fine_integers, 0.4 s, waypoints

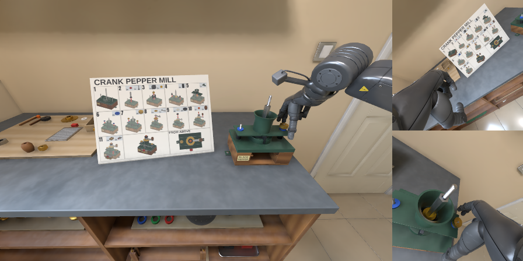R 631 -300 131, 0 0 -100, 97 -24 0, 96, tips 15 -12 123, 23 105 124, 6 101 126, -10 40 66, -22 39 59. L 343 316 302, 0 0 -100, -100 -1 0, 18, tips 17 -24 106, 17 -70 108, 6 -44 74, -10 -40 66, -21 -39 59. Base. Head 0 17. Camera 215 1 366, 86 0 -52, 0 -100 0
63134,-29979,13075,24749,19291,6,9600,1538,-1161,12317,2318,10509,12441,592,10130,12558,-1007,4047,6621,-2155,3940,5941,34335,31634,30210,22266,-22111,47,1772,1693,-2413,10644,1711,-6989,10815,649,-4381,7374,-995,-4020,6620,-2107,-3889,5946,0,0,0,-12,2965

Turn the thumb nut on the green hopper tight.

63584,-30124,13190,24599,19526,-13,8580,1541,14,12409,2358,9449,12528,638,9648,12492,-1013,4052,6547,-2140,3915,5940,34278,31535,30321,22274,-22128,53,1800,1691,-2415,10643,1709,-6994,10810,651,-4391,7337,-1003,-4026,6561,-2073,-3885,5948,51,1,4,-1,2994
